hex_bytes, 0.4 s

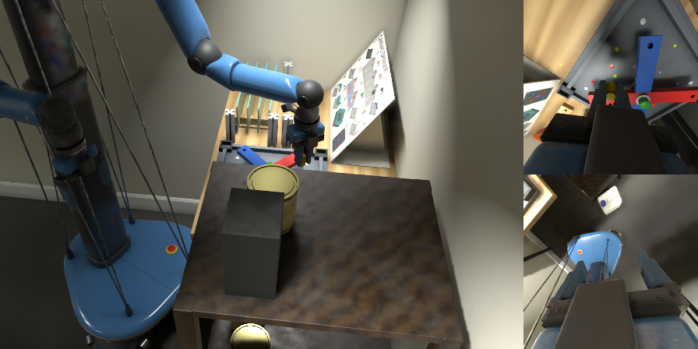R -402 853 830, 12 99 -8, -55 0 -84, 94. L 139 916 1037, 1 100 1, -91 1 -41, 18. Base. Camera 1043, 2 69 73, 100 -2 0

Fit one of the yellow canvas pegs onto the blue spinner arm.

800800800800800800000B30A4383F7F28087FEE56800800800
